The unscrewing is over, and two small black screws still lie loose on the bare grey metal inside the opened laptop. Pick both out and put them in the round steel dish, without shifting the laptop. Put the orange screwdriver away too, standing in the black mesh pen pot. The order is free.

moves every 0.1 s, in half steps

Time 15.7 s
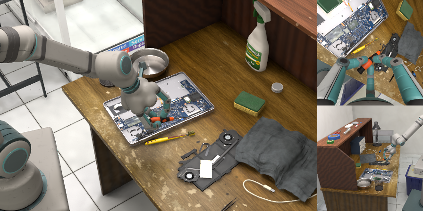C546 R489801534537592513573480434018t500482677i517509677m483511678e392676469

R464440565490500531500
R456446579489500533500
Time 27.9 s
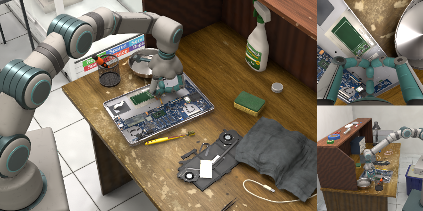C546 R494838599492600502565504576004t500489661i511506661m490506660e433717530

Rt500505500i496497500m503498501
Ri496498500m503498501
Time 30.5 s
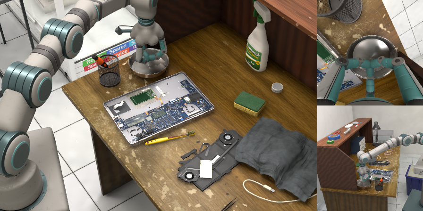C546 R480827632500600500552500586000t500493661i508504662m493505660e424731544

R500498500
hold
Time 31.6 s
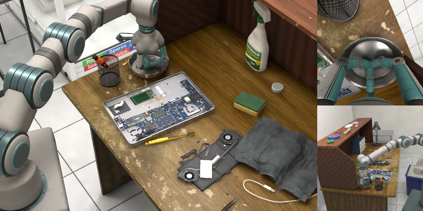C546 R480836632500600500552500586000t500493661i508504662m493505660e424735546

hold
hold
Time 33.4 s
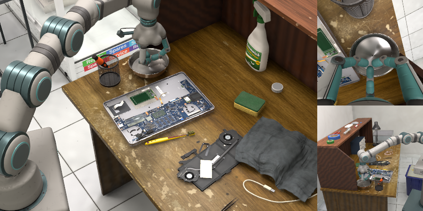C546 R482825629499600502535498594010t500485661i513508661m487507661e425726542

R521496471503466499500
R521498471504468500500
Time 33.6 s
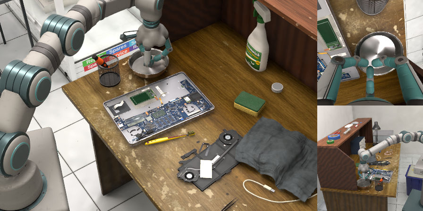C546 R485825626499600503522497597010t500485661i513508661m487507661e426724540

R524500470503468502500
R523498471504466500500
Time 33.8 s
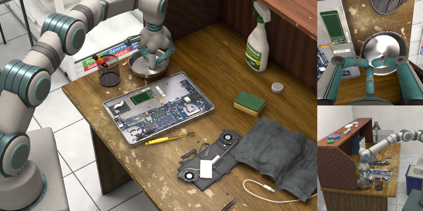C546 R487825622498600505510495599010t500485661i513508661m487507661e427722538

R521500471504466500500
R521498471504466500500
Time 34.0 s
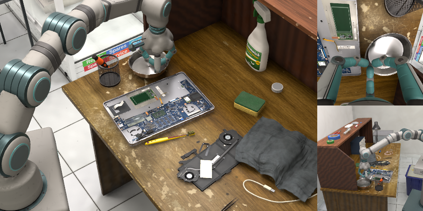C546 R490825619497600506497494600010t500485661i513508661m487507661e428719536

R521500471504466500500
R521500471505468498500
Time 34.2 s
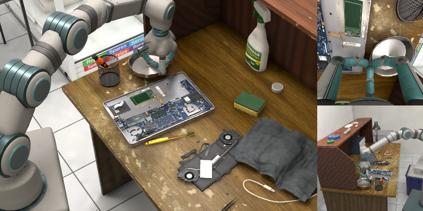C546 R492825616496600508483492598010t500485661i513508661m487507661e430718534

R522500469504468497500
R523502471504468497500
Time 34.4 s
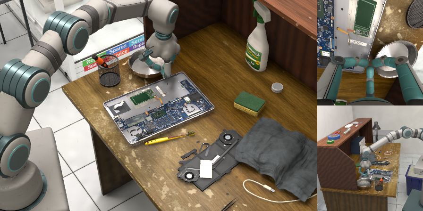C546 R494825613496599509471490595010t500485661i513508661m487507661e431716532

R521514471504468500500
R514520478504476500500
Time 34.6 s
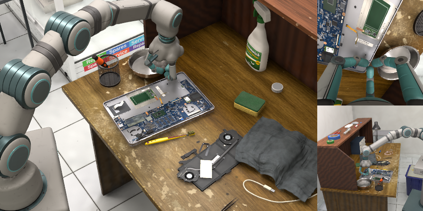C546 R497826610495599510460488591010t500485661i513508661m487507661e432716530

R509522489501490498500
R502516497
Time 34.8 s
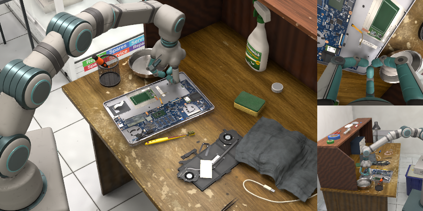C546 R498829608495599511455488589010t500485661i513508661m487507661e433716530

R498512499500500500500
R500506500
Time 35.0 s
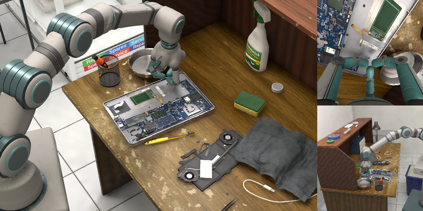C546 R498830608495599511455488589010t500485661i513508661m487507661e433717530

hold
hold
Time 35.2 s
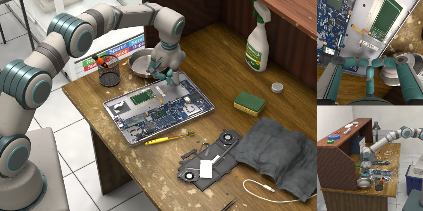C546 R498830608495599511455488589010t500485661i513508661m487507661e433717530

hold
hold
R500508500
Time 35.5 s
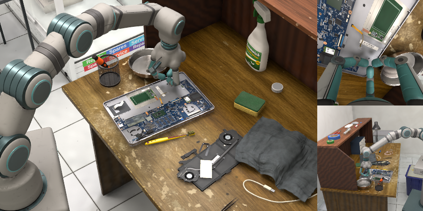C546 R498831608495599511455488589010t500485661i513508661m487507661e433717530

R500518500
R500526500
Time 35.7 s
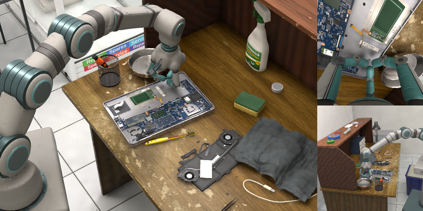C546 R498833608495599511455488589010t500485661i513508661m487507661e433718531

R500526500
R501520498
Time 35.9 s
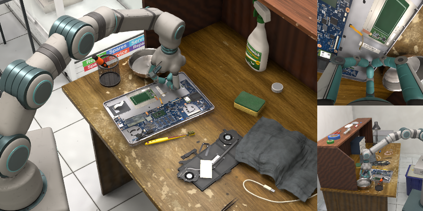C546 R498836608494599511455488589010t500485661i513508661m487507661e434720531

R500512500
R500508500
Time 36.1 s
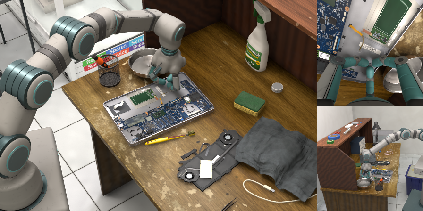C546 R498837608495599511455488589010t500485661i513508661m487507661e434720531

R500508500
hold
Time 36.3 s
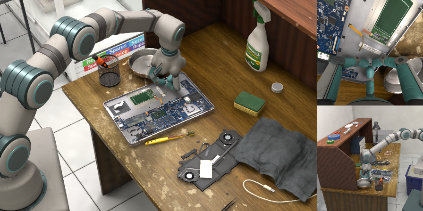C546 R498837608495599511455488589009t500486660i513508661m487507661e434721532

hold
Rt500503502i495497500m505497500
hold
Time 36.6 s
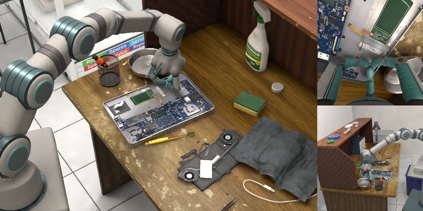C546 R498837608495599511455488589009t500486660i513508661m488507661e434721532

Rt500504501i495497499
Rt500504501i495497500m504497500
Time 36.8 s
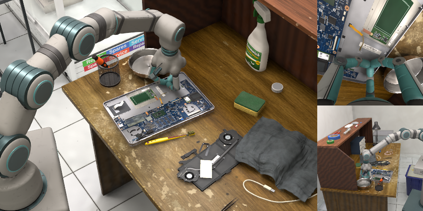C546 R498837608495599511455488589001t500490660i509505661m491505661e434721532

Rt500504500
Rt500504497i492496494m508496494
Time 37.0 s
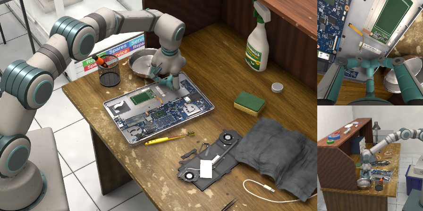C546 R498837608495599511455488589000t500491662i508505663m492505663e434720532

Rt500511491i485491486m515491486
Rt500515488i480488480m521488480
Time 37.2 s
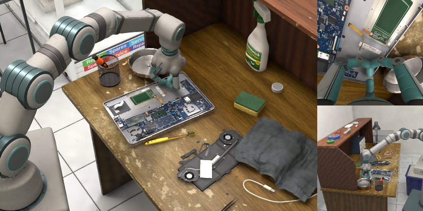C546 R498837608495599511455488589000t500491661i508505662m492504662e434721532

hold
Rm520489481
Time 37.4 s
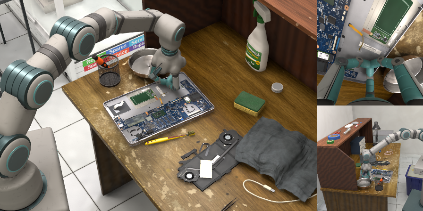C546 R498837608495599511455488589000t500492660i507504661m492504662e434721532

hold
hold
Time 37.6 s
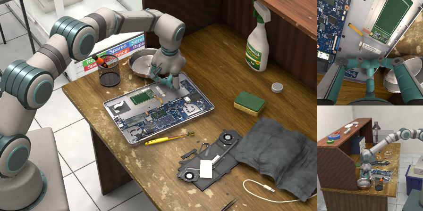C546 R498837608495599511455488589000t500492660i507505661m493504662e434720532

R498498499
R498490499
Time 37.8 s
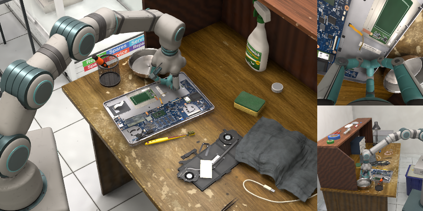C546 R498837608495599511455488589000t500492660i507505661m493504662e434720532

R498476499
R499460502t500513489
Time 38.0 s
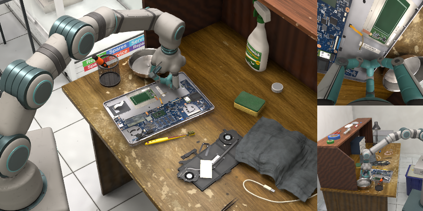C546 R498835608495599511455488589000t500492660i507505661m493504662e434719531

R492448514498500499500
R480448528494500499500
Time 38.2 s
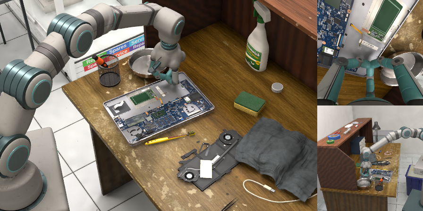C546 R497829609495599511455488589000t500492660i507504661m493504662e433717531

R468466549493500496500
R461490561491500495500
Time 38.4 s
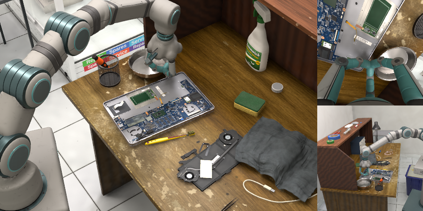C546 R494825614496600508455491589000t500492660i507504661m493504662e430717533

R457502565490500497500
R459502566493500496500
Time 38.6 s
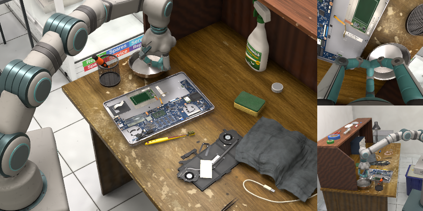C546 R489825621498600504455495589000t500492660i507504661m493504662e428722538

R462506559493500496500
R468508549495500497500
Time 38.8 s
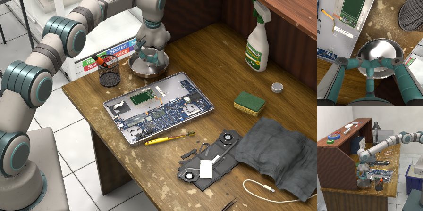C546 R485825628499600501455499589000t500492660i507504661m493504662e426728542

R479508534
R486506522
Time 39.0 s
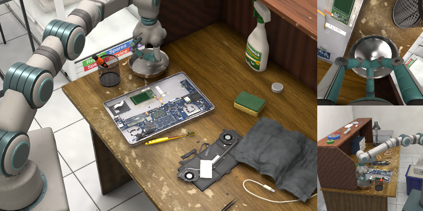C546 R482826632500600500455500589000t500492660i507504661m493504662e425733545

R492504510500500500500
hold
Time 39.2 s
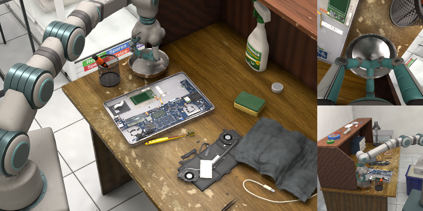C546 R481827633500600500455500589000t500492660i507504661m493504662e424734546

hold
hold
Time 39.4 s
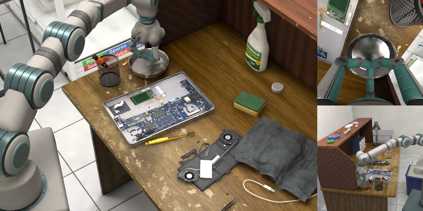C546 R481827633500600500455500589000t500492660i507504661m493504662e424734546

hold
R500512500
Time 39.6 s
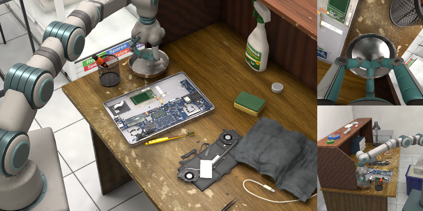C546 R481827633500600500455500589000t500492660i507504661m493504662e424734546

R500524500
R501534498
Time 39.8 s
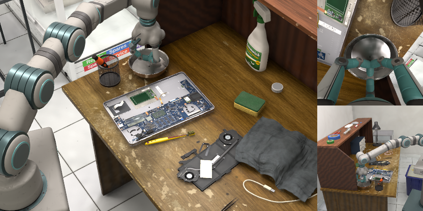C546 R481830633500600500455500589000t500492660i507504661m493504662e424735546

R502532501
R500528500
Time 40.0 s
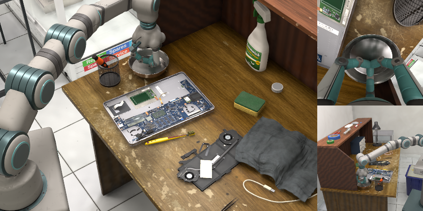C546 R481834633500600500455500589000t500492660i507504661m493504662e425737546

R500514500
R500504500
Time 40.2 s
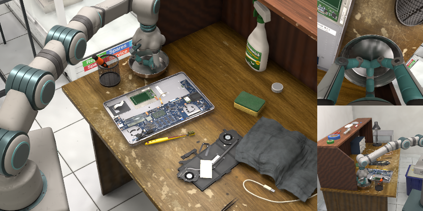C546 R481835633500600500455500589000t500492660i507504661m493504662e425738547

Ri481489482
hold
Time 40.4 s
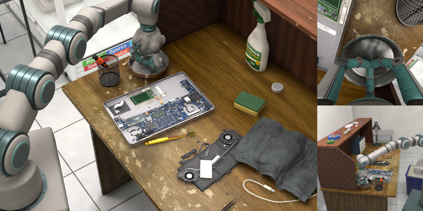C546 R481835633500600500455500589000t500492660i507504661m493504662e425738546

hold
hold
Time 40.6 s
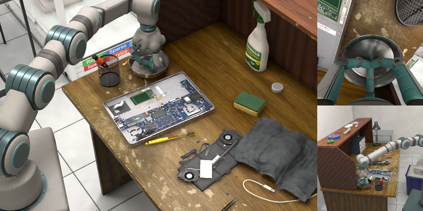C546 R481835633500600500455500589000t500492660i507504661m493504662e425738546

hold
Rt500510492i486491487m515491486
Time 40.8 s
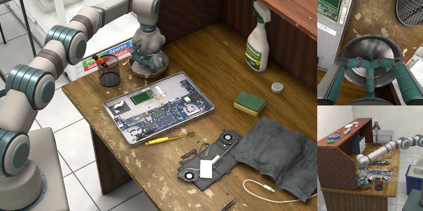C546 R481835633500600500455500589000t500492660i507504661m493504662e425738546

Rt500503498i495497496m505497495
R500502500t500494501i505503500m495503500
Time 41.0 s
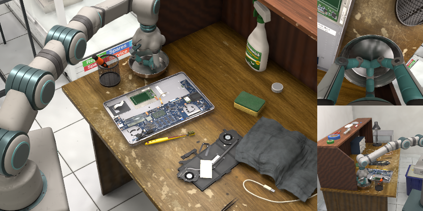C546 R481835633500600500455500589000t500492660i507504661m492504662e425738546

Rt500493500i506503499m494503499
Ri505503500
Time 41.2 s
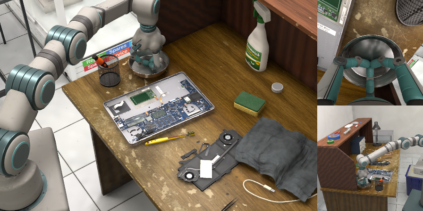C546 R481836633500600500455500589005t500487661i510506660m489506661e425738547

Ri504502501
hold
